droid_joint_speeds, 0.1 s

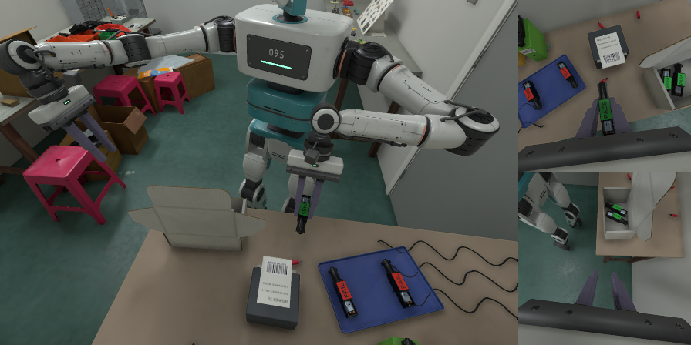R joints 88 36 -64 48 -90 108 -89, 579 -303 235, -8 30 -95, 97 25 0, 30. L joints 81 58 -85 131 -116 90 86, 428 239 139, 34 9 -94, 24 -97 -1, 26. Torso joints 377. Base. Camera 813 305 690, -60 -32 -73, -48 88 1

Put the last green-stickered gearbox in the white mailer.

[0.00, 0.01, 0.00, 0.01, 0.00, 0.00, 0.00, 0.76, 0.00, -0.77, 0.03, -0.21, -0.03, 0.14, 0.10, 0.83, 0.001, 0.000, 0.000, 0.00]
